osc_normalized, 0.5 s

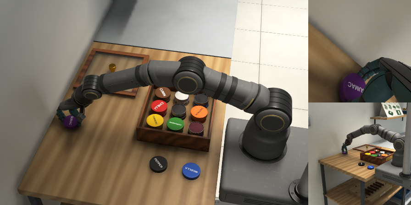R 712 -9 838, 0 0 -100, 98 -18 0, 51, tips 13 5 105, 18 69 105, 3 69 105. Base. Camera 233 846 1887, 14 -68 -72, -98 -20 -1

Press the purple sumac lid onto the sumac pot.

[-0.575, 0.313, 0.161, -0.004, -0.007, -0.213, 0.10, 0.000, 0.000, 0.000, 0.000, 0.000, 0.000, 0.000, 0.000, 0.000, 0.000, 0.000, 0.000]
